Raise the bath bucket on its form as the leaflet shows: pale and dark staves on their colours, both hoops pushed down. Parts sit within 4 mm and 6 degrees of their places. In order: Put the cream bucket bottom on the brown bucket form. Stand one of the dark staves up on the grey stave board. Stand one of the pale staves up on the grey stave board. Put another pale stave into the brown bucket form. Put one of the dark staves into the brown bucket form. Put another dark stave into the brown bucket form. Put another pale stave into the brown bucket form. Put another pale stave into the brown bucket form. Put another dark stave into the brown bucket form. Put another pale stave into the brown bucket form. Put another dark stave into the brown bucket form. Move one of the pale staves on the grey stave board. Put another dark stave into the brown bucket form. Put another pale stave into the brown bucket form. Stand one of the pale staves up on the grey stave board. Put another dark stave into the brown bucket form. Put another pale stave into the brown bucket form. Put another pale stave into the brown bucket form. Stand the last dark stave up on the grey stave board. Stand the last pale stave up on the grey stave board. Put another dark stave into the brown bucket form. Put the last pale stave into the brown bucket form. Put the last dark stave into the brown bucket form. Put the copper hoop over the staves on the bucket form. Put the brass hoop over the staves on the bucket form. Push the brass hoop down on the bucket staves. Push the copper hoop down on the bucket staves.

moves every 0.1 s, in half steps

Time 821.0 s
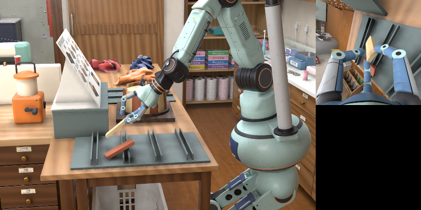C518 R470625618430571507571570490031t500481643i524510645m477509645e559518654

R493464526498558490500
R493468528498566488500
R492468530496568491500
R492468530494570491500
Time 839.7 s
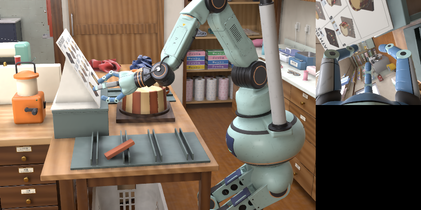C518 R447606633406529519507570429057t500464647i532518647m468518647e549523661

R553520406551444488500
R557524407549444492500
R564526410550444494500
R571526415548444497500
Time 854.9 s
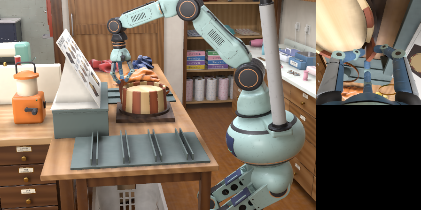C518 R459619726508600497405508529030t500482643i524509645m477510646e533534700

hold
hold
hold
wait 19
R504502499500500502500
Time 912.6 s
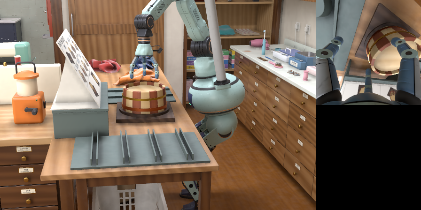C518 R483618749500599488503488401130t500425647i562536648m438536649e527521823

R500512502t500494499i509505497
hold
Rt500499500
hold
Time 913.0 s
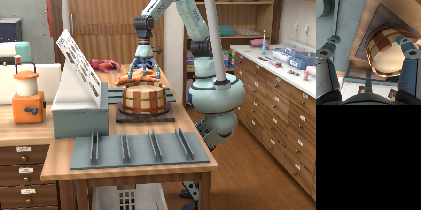C518 R483619749500599488503488401140t500421647i567539647m433539647e527521823

Rt500501500
hold
hold
R500500498495486507500t500512500i490494500m510494500
R499500494491470514500
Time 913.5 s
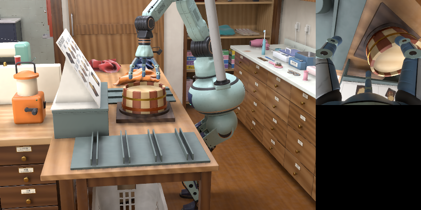C518 R483619749498599486511486402127t500429647i562536647m438536647e527521824

R498500490486454521500t500510500i490494500m509494500
R498500488483444526500t500505500i497498500m503498500
R498500488477440527500t500501500m500500499
R498500488474438523500t500500501i491494501m510495501
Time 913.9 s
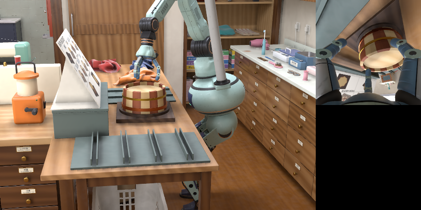C518 R482619746490594468553478418114t500436647i556532647m443532647e530518828

R496500489473440518500t500499500i499499500m502499500
R496502489470442514500t500503500i495497500m506497501
R494504489470442512500t500501499i503502499m497501499
R494504489471444510500t500501499
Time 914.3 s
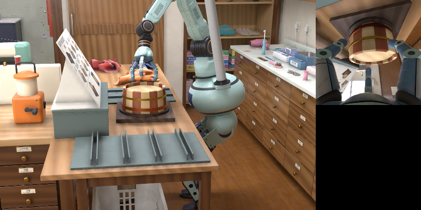C518 R482620743499585447583471453107t500437647i552530647m447530647e529518832

R493514487475458507500
R497526486484474503500m499501500
R500534490492488502500
R502538489
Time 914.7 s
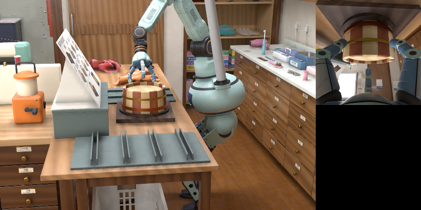C518 R481625740507579439591469471110t500437647i554531647m445531647e523521829

R502536491
R500526492
R501518494
R501512496
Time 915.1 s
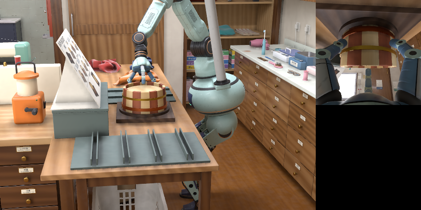C518 R481631738507579439591469471110t500437647i554531647m445531647e520524826

R502506498
hold
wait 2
R500500498
R499500496
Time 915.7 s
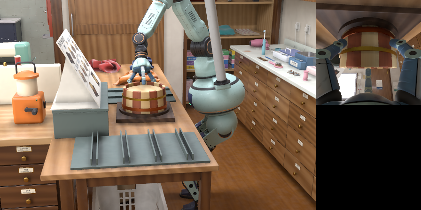C518 R481631738507579439591469471110t500437647i554531647m445531647e520524826

R500502492
R502502491
R501500494
R501498496
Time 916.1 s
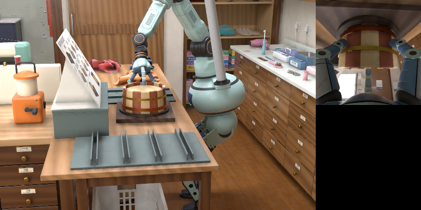C518 R482631736507579439591469471110t500437647i554531647m445531647e520525825

R499496496
R500496498
R500494500
R500494500
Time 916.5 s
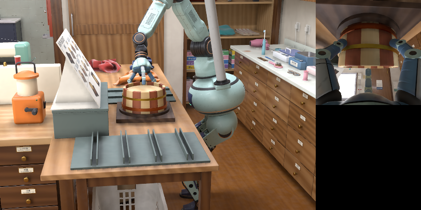C518 R482630736507579439591469471110t500437647i554531647m445531647e520524825

R500494500
R500496500
R500496500
R500494498
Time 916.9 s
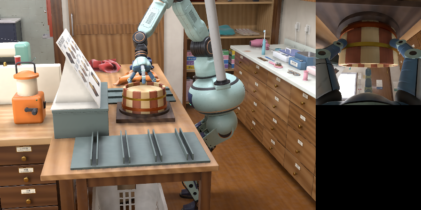C518 R482629736507579439591469471110t500437646i555531646m445531647e521524825

R500494498
R500494500
R500494500
hold
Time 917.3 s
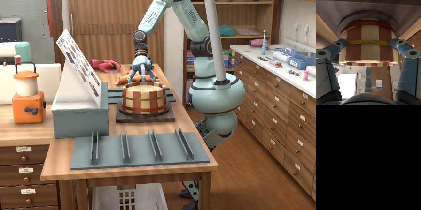C518 R482628736507579439591469471111t500436646i555532646m445531647e521524826

R502498498t500501500
hold
R500498500
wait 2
R500500502
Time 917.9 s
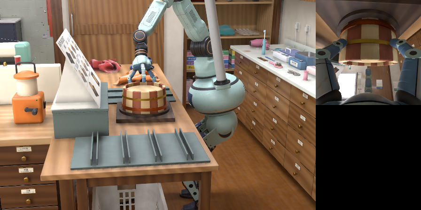C518 R482628736507579439591469471111t500436646i555531646m445531647e521523826

R499502506t500502501
R497506507
R499510506t500500501
R501514504t500499500
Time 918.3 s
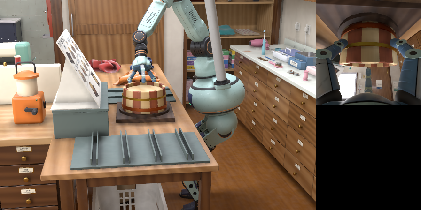C518 R481629737507579439591469471110t500438647i555532646m445531647e521524826

R500516502
R498514500
R500510500
hold
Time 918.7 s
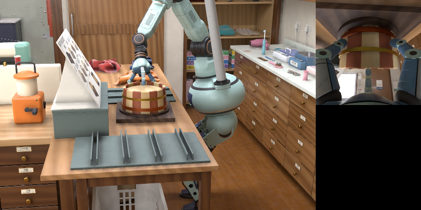C518 R481632737507579439591469471110t500437647i555532646m445531647e520525825

hold
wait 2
R500500498
hold
R499500496
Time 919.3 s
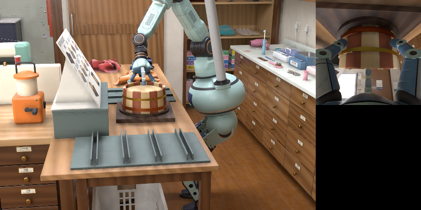C518 R481632737507579439591469471110t500437647i555532646m445531647e520525825

R501500496
R501500496
R501500496
R499500496
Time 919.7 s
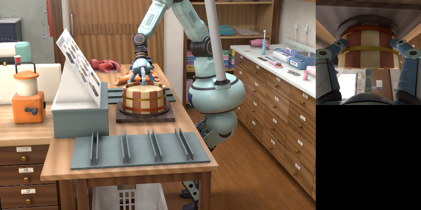C518 R482632736507579439591469471110t500437647i555532646m445531647e520525824

R499500496
R501500496
R501500496
R499500496
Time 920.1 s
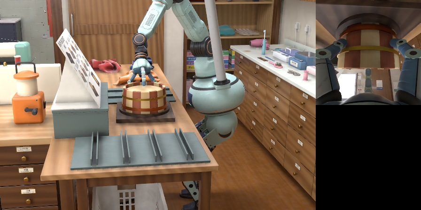C518 R482632735507579439591469471111t500436647i555531646m445531647e520525824

R499500494t500501499
R501500494
Ri498500501
R500500500i497500501
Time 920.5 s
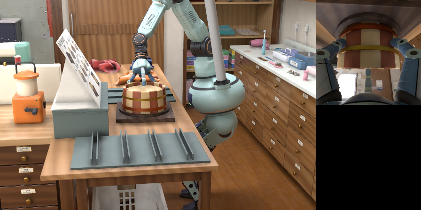C518 R482632735507579439591469471113t500435646i557532646m445531647e519525824

Rt500503501
Ri496499501
Rt500503501
hold
Ri496499500
Ri495499500
R499500496t500503500
R501498496
R501496494i495498500
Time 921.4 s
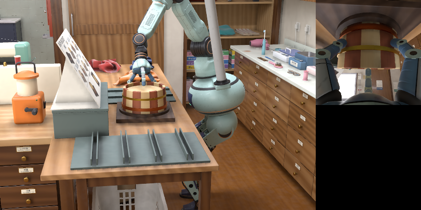C518 R482632735507579439591469471112t500436646i556532646m445531647e520525824

R501496494
R501496494t500504501i494498501
R501494494
R499494494t500505501i493498501
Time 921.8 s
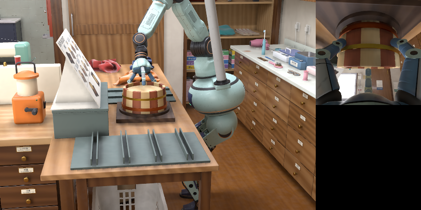C518 R482631734507579439591469471113t500435647i557532646m445531647e520525824

R499494496i492498501
R501494496t500506500
R501492496t500506500i491498501
R501492494t500507500
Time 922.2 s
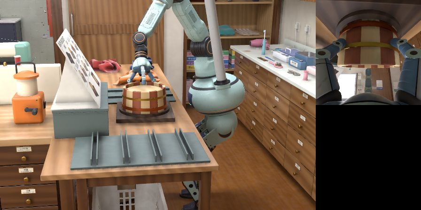C518 R482630734507579439591469471113t500435646i557532646m445531647e520525824

R501492494i490498501
R501492496
R500500500500500500500t500508501i489499501
Rt500509501
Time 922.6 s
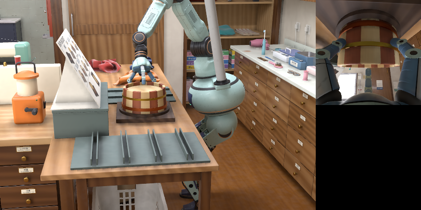C518 R482630735508579439590469471112t500435646i556532646m445531647e520525824

Ri489498501
Rt500508500
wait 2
Ri489497501
Ri489496501
R503494495t500507501
hold
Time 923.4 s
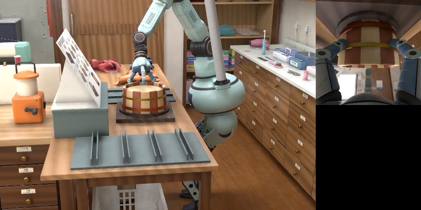C518 R482630735508579439590469471111t500436647i555532647m445531647e520525824

R501492496
hold
R501490494
hold
hold
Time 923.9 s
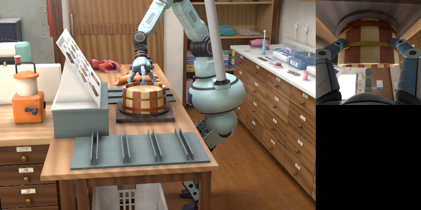C518 R482630735508579439590469470111t500436647i556530647m445531647e520524824

R500500500500500500500t500510501
Rt500510500
Ri488498500
Ri489498500
hold
Rt500507500i490498500
hold
Rt500506500
R502494498
Ri491498501
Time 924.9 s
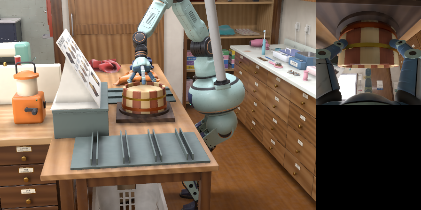C518 R482630735508579440590469470109t500438646i554531647m445531647e520525824

R501494496
Rt500506501
hold
R502494498t500506501
Ri491498500
Rt500506500i492499500
R499494496
R499492496
hold
R502492498
hold
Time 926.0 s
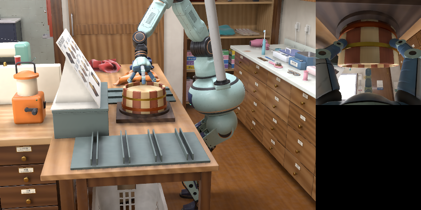C518 R482630735508579440590469470110t500437647i554531647m445531647e520524825

hold
Ri492500500
hold
hold
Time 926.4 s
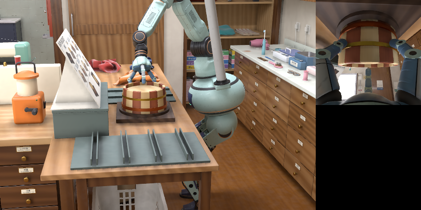C518 R482629735508579440590469470110t500437647i554532646m445531647e521524825

R500500498
R499502504
R500504510i493499501
R499504515
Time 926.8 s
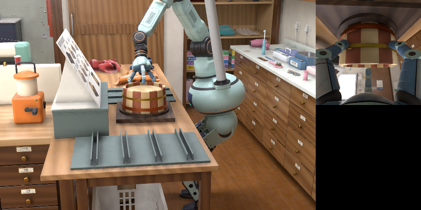C518 R482630737507579439590469470104t500442647i549532647m445531647e521524825

R499504515t500501500i497498501
R498504513t500497500i502499500
Rt500495500i506500500
Ri506501499
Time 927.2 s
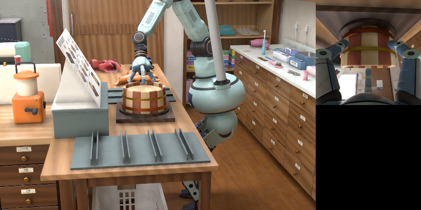C518 R481630739508579439590469470107t500439647i551531647m445531647e520524826

Rt500497500
Ri503501500
hold
Ri501500500
R499498504
R498494513500500498500
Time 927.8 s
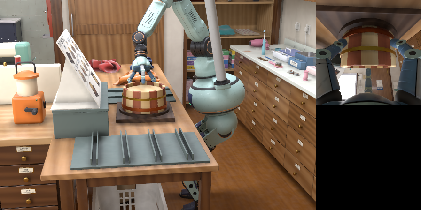C518 R481630739508579439590469470110t500437647i555532647m445531647e521523827

R494492520498506490500t500511500i492495500m509495500
R490490522497516472500t500512500i490494500m510494500
R490490522494526456500t500502500i498499500m501499500
R488492521488532447500t500506500i489494500m510494500
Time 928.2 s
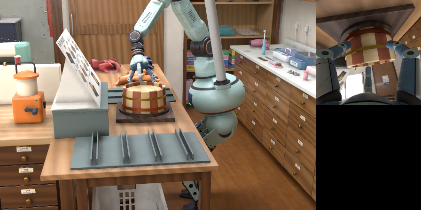C518 R480628744515575436579452462093t500446647i547527647m453527647e519524829

R490492520483532444500t500502500i497498500m503498500
R490492520479534443500i490494499m511494499
R492494520477534443500t500498500i501500500m499501500
R491494518473534444500t500501500i502501500
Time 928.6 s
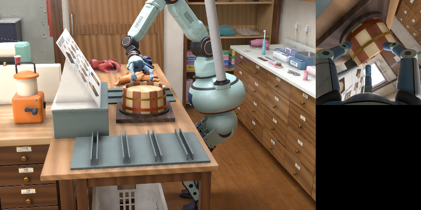C518 R478625748524556421540420456081t500448647i541523646m460523647e512527832

R494496513472530452500
R496498503477524466500
R500502492484516479500
R504504481
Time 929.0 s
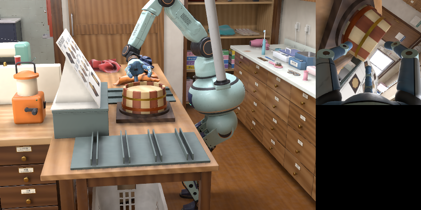C518 R477624748521535409509406466085t500449647i544525647m456525647e507531832

R505504475
R504504479500500500500
R504502487
hold
